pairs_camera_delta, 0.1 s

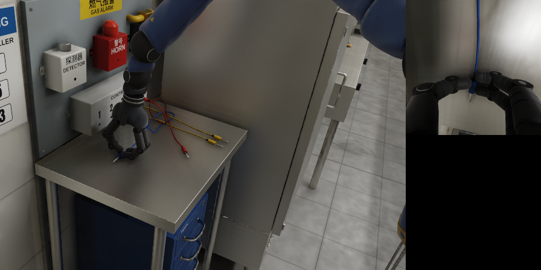R -249 58 1225, -24 86 45, 92 35 -16, 5, tips 0 -15 159, 15 12 160, -15 13 161. Base. Camera 701, 13 -86 -50

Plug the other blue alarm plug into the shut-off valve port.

position x=+0 y=+0 z=+0 grip=-5 thumb thumb_x=+0 thumb_y=-2 thumb_z=+0 index index_x=+0 index_y=-2 index_z=+0 middle middle_x=+0 middle_y=+1 middle_z=-2 | base forward=+0 left=+0 turn_left=+0.0
